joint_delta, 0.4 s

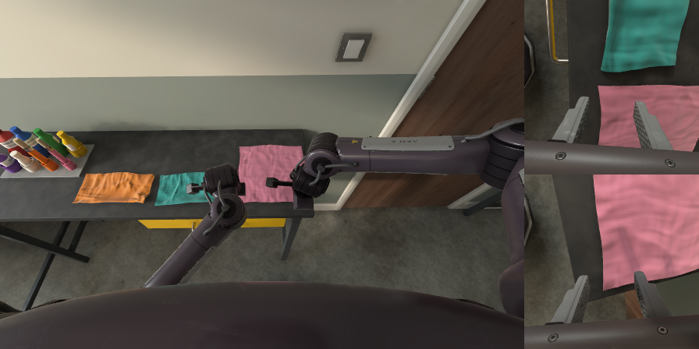R joints 77 34 -108 105 -60 -34 65, 457 -113 928, 31 0 -95, 95 0 31, 50. L joints 3 7 -39 104 55 -85 -106, 457 87 928, 31 0 -95, 95 0 31, 50. Torso joints 872. Base. Head 0 57. Camera 125 -5 1569, 54 0 -84, 0 -100 0

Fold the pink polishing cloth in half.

R500494501497495499505500 L494497509503496502495500 B500454500 E500500
